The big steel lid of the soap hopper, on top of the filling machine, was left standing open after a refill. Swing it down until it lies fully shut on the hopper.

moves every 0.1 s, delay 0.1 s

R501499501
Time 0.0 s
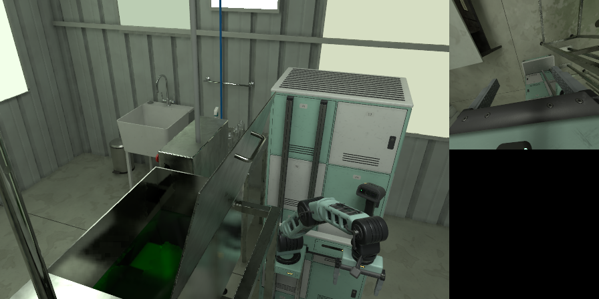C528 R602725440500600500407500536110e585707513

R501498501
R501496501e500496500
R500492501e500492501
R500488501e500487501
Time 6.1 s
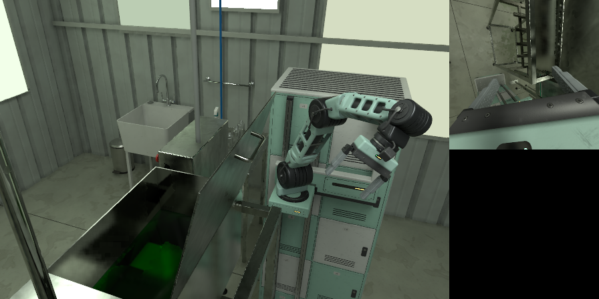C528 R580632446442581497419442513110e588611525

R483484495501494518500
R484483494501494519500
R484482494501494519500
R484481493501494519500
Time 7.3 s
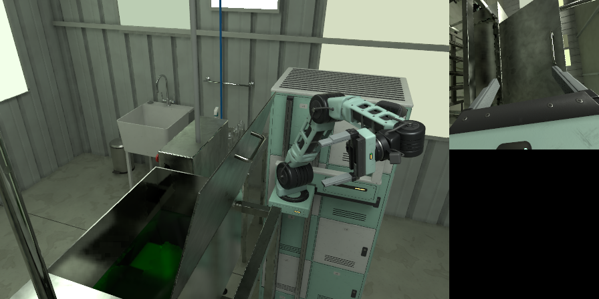C528 R560610437404518480483402495110e589609529

R485480496501494519500
R486481498501495517500
R487484500501496516500
R490487500501497513500
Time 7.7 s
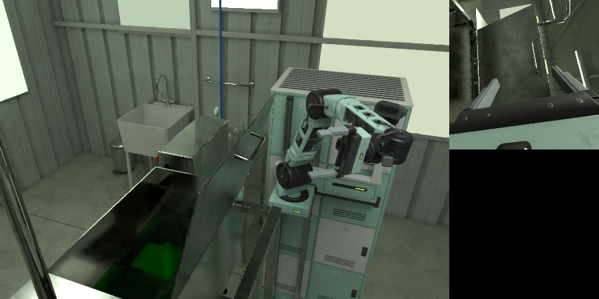C528 R554602436404494473508401493110e587607533

R492490501500497510500
R496494501500498505500
hold
hold
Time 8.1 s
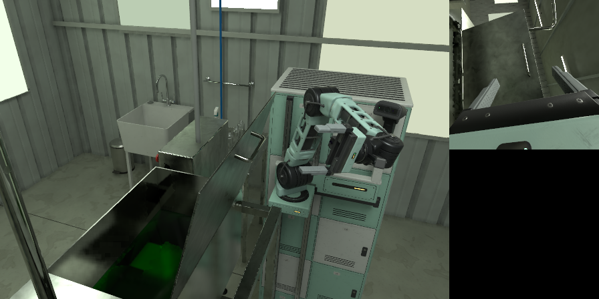C528 R551599436406483469520402492110e585606536

hold
hold
R501499502
R502498503
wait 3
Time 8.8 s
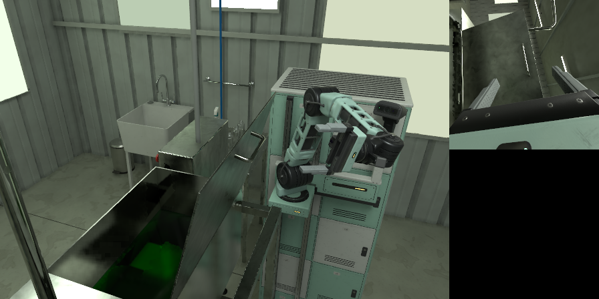C528 R551599436406483469520402492110e585606537

R491498500500500501460
R481496499500499501460
R470493498500499501460
R463492496501499501500
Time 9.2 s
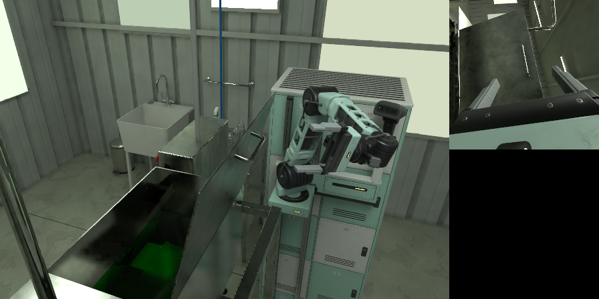C528 R546598435407483469521402492110e584606537

R458491494501498501500
R456490492501498501466
R459490492501498501500
R464492491501498501500
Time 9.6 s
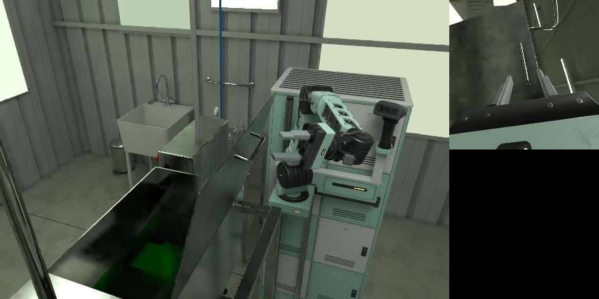C528 R529595432407482467522403491049e580605538

R472493493501498501500
R479494494501498501500
R486495496
R491497497500499501500
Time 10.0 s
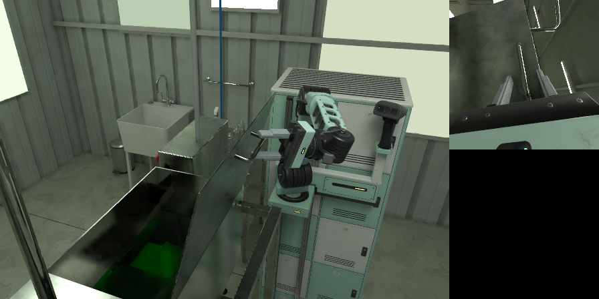C528 R517592429409481464524403491049e578606536

R496498499
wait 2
R501499501500500500460
R501499501500500500460
R501499501500500500460
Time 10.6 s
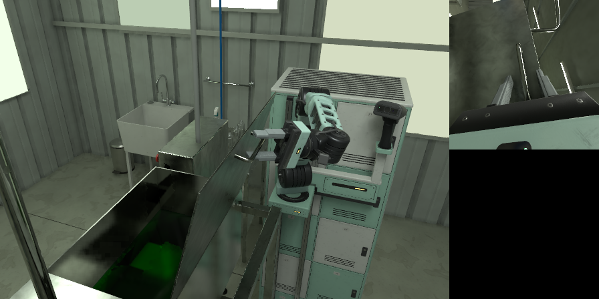C528 R515592428409481464524403491049e577606535

hold
R502499502500500500460
R502499502500500500487
hold
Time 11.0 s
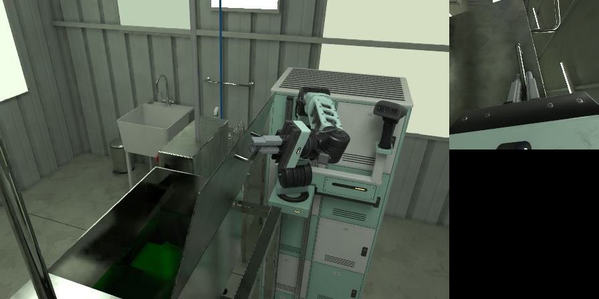C528 R515592428409481464524403491010e577606535

hold
hold
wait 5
R493497505499500498500
R484494508498500494500
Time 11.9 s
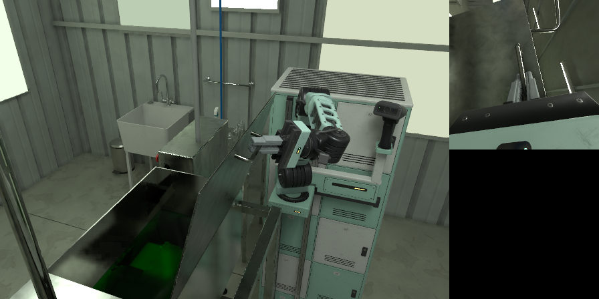C528 R515592428409481464524403491010e577606535

R470491513496500490500
R462490516495500488500
R454492519495501487500
R449494520494501485500
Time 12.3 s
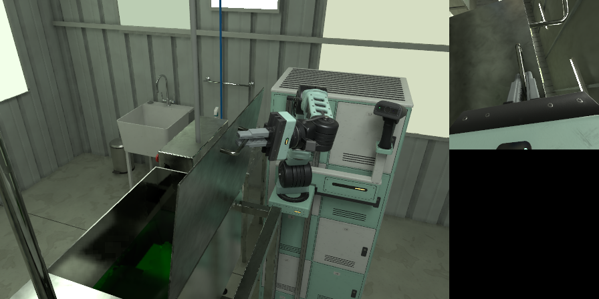C528 R506589432407490464512401495010e575605537

R445498521494501484500
R446502521494500484500
R448507520494500483500
R448511520494500483500
